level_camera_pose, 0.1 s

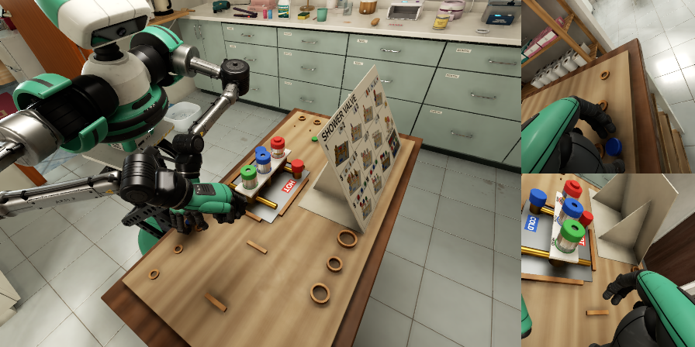R -130 462 342, 0 100 0, 91 0 41, 61, tips 15 9 125, 24 84 125, 6 85 125, -10 40 66, -22 39 60. L -253 572 421, 0 100 0, 17 0 98, 36, tips 15 -21 124, 23 -72 125, 6 -72 125, -10 -40 66, -22 -39 60. Base. Camera 604, -6 69 72, 100 8 0
R467615336500600500591500541061t500500500i500500500m500500500r500500500l500500500 L437643355500600500517500598036t500500500i500500500m500500500r500500500l500500500 B500500500

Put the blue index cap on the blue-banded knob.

R467615336500600500591500541060t500500499 L437643355500600500517500598029t500496500i500504500m500504500r500500499
